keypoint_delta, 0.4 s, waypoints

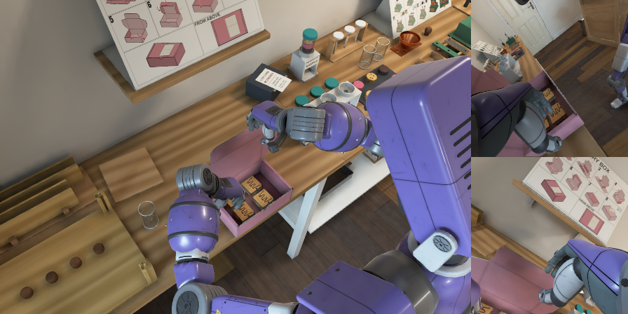R 76 819 669, -11 98 18, -53 -21 82, 32, tips 15 23 124, 21 70 125, 4 70 125, -12 71 122. L -4 1012 550, -9 99 -6, -83 -11 -55, 45, tips 15 -17 124, 21 -76 125, 4 -77 125, -13 -77 122. Base. Camera 1121, 2 81 59, 100 -2 0

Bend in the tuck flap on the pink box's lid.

R460515511500501498496498505t500500500i500500500m500500500r500500500 L500499499504501503496500498t500500500i499500500m500499500r500500500
